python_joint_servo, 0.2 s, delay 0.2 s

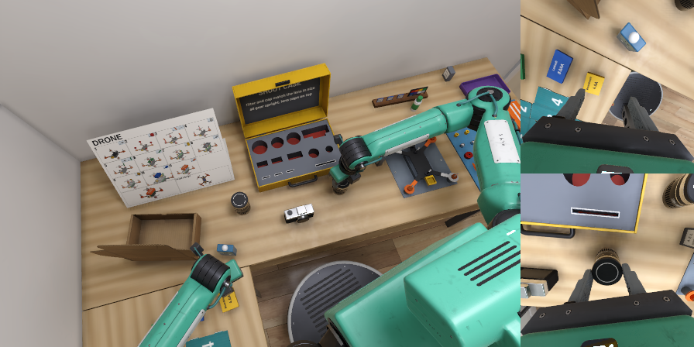R joints 74 44 -93 123 -108 84 -100, 449 -157 82, 1 0 -100, 0 -100 0, 52. L joints 105 82 -118 142 -100 80 -119, 342 336 151, 1 0 -100, 0 -100 0, 77. Torso joints 656. Base. Camera 189 226 1097, 39 -14 -91, -49 -87 -8
right.servo_j([1.300, 0.772, -1.631, 2.139, -1.884, 1.470, -1.750])
right.gripper.move(0.052)
left.servo_j([1.832, 1.427, -2.062, 2.483, -1.740, 1.395, -2.082])
left.gripper.move(0.077)
torso.move(0.656)
base.move(0.000, 0.000, 0.000)

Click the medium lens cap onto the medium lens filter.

right.servo_j([1.307, 0.774, -1.625, 2.145, -1.870, 1.477, -1.748])
right.gripper.move(0.042)
left.servo_j([1.835, 1.430, -2.060, 2.485, -1.737, 1.398, -2.082])
